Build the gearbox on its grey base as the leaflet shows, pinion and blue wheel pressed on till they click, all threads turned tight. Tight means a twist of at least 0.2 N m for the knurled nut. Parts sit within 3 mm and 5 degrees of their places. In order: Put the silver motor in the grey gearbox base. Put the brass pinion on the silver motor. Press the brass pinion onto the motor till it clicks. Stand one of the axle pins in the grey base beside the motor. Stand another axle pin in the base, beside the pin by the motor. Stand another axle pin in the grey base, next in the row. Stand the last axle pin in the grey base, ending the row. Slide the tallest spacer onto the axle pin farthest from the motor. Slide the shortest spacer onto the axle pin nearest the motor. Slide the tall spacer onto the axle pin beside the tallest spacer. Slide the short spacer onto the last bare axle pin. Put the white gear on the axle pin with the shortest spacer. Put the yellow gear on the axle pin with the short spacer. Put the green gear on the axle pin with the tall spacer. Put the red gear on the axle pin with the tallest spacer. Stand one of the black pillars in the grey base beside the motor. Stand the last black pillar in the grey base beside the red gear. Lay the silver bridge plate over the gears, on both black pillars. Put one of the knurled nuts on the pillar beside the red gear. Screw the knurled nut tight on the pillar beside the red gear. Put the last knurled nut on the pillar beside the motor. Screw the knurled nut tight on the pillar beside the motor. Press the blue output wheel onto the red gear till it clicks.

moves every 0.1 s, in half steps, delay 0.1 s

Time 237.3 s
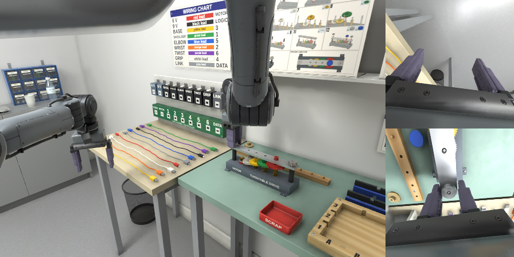C520 R534594459500600500442500419033e529531375 L412597430500600500402500482094e401537341

R500498500500394500500
R501500498500392500500e530482521
R501502498499392502500e515490510
R500500500499392502500e501498503
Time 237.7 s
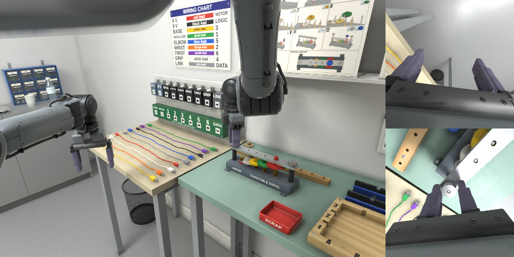C520 R534594459500600500520500402033e535527380 L412597430500600500402500482094e401537341

R497500501500392500500e496502499
R500500500500392500500e500500500
R500500500500392500500e502500501
R502500501500392500500e501500498
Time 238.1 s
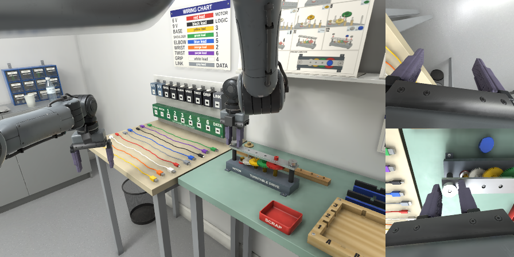C520 R534594459500600500591500458033e535527381 L412597430500600500402500482094e401536341

R500500500500416500500e499502497
R498500499500460500500
R500500500
hold
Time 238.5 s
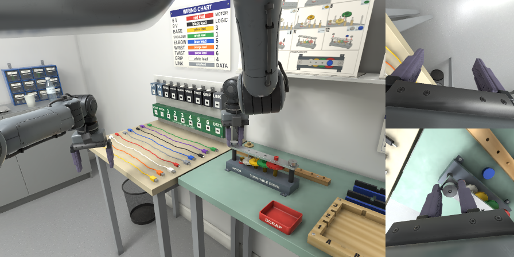C520 R534594459500600500600500505033e535527381 L412597430500600500402500482094e401536341

hold
R500500500500500500467
hold
hold
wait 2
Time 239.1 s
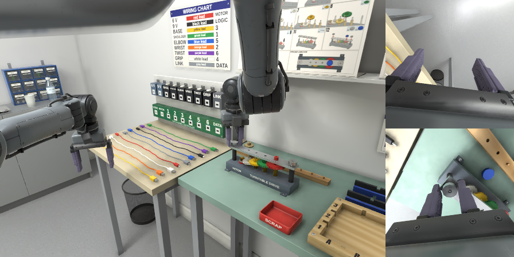C520 R534594459500600500600500505027e535527381 L412597430500600500402500482094e401536341

hold
R500500500500526500500
R500500500500568500500
R500500500500598500500
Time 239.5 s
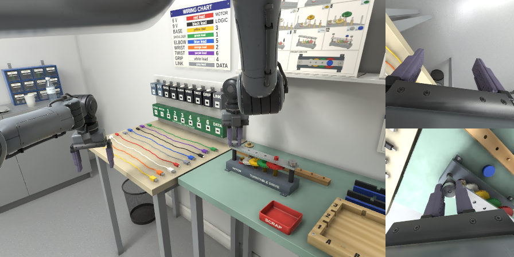C520 R534594459500600500600500490024e535527381 L412597430500600500402500482094e401536341

R500500500500606500500
R500500500500608500500
R500500500500608500500
R500500500500608500500
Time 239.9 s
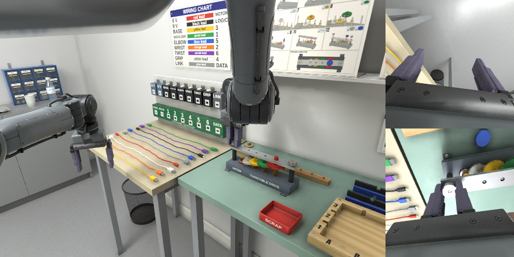C520 R534594460500600500562500421024e529531376 L411597430500600500402500482094e401536341

R501500498500608500500
R501500498500608500500
R501500498500608500500
R501500498500608500500
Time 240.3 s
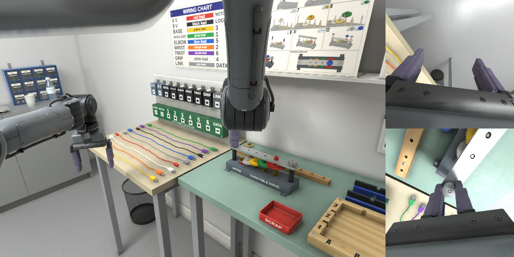C520 R534594460500600500485500401024e525533372 L411597431500600500402500482094e401536341

R501500498500608500500
R501500496500610500500
R501500496500608500500
R501500496500608500500
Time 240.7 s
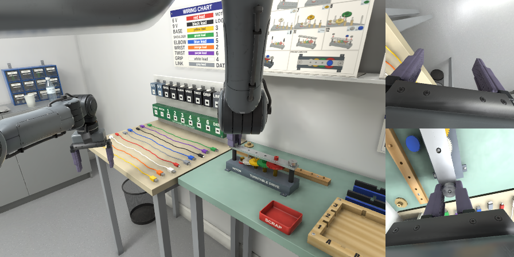C520 R534594460500600500417500444024e523534370 L411597431500600500402500482094e401536341

R500500496500608500500
R500500496500608500500
R500500496497608501500
R500500496497608501500
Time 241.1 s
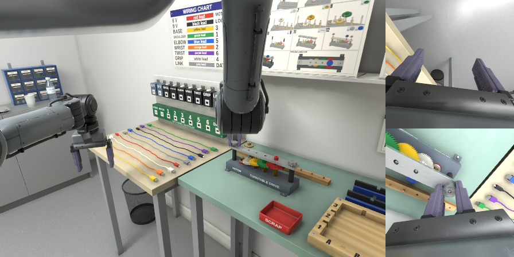C520 R534594460500600501403500523024e522534370 L412597431500600500402500482094e401536341

R500500496499608502500
R498500495499608502500e487490523
R497500497499608502500
R497500497499608502500
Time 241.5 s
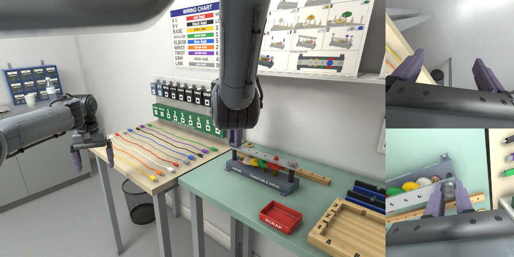C520 R534594460500600500451500587024e520532374 L412597431500600500402500482094e401536341

R497500497499608502500
R497498497499610502500
R499498497500610500500
R499498497500586500500
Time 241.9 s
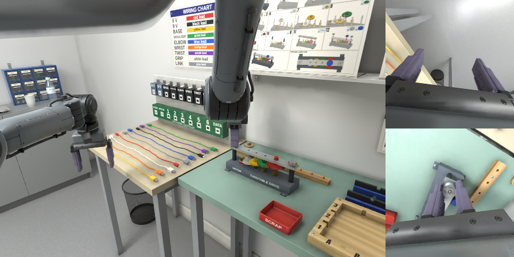C520 R534594460500600501539500592026e515528381 L412597431500600500402500482094e401536341

R499500497498544499500
R499500497
R499500497500502500500
hold
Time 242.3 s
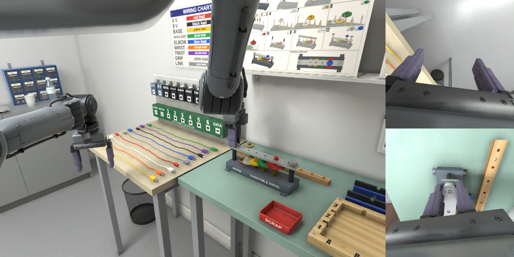C520 R534594460500600500556500583026e513527383 L412597431500600500402500482094e401536341

hold
R499500497500532500500e502500501
R499500497500564500500e499498502
R499500497500576500500e502498501
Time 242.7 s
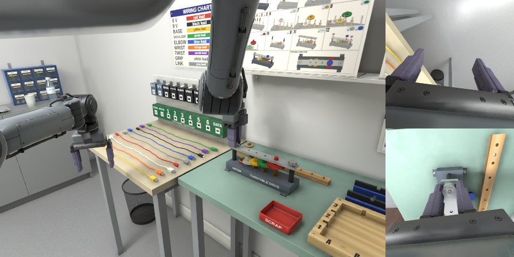C520 R534594460500600501569500573026e513527383 L412597431500600500402500482094e401537341

R499500497497576501500e502500501
R499502497499574502500e504500501
R498502499500570500500e499500502
R498500499500546500500
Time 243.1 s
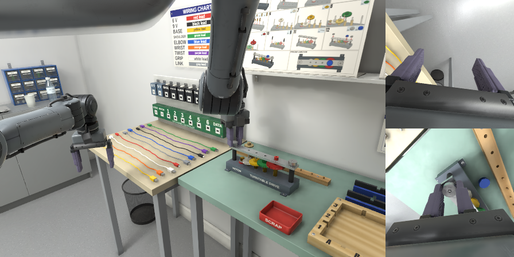C520 R534594459499600500597500524026e513527383 L412597431500600500402500482094e401537341

hold
hold
R500500500500500500510
R500500500500500500508
hold
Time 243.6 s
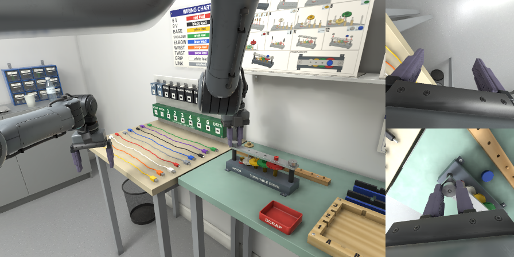C520 R534594459500600500599500511026e513527384 L412597430500600500402500482094e401537341

hold
R500498500
R500482500e522504494
R502466501500496500516e542510487
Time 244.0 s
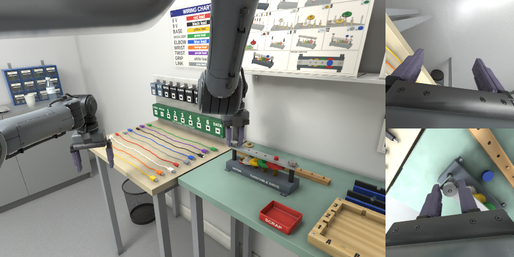C520 R534594459500600500599500511034e513527384 L412597430500600500402500482094e401537341

R513468499503474499500e548516472
R522478498505450498500e538520464
R525488497509440495500
R526494500513438494500
